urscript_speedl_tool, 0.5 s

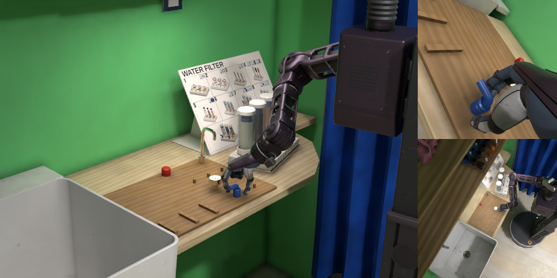R 78 703 1419, -8 100 3, -96 -9 28, 35, tips 12 16 105, 20 63 105, 5 63 106, -8 34 56, -18 33 50. Base. Camera 733, 0 36 93, 100 0 0

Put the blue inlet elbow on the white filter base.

speedl(in_tool([0.001, 0.000, 0.001, 0.00, 0.00, 0.00]), a=5)
rq_move(181)
set_thumb([0.002, 0.013, 0.000])
set_index([0.001, -0.010, -0.001])
set_middle([0.000, -0.012, 0.000])
set_ring([0.000, 0.000, 0.000])
set_little([0.000, 0.000, 0.000])
set_base([0.000, 0.000, 0.000])
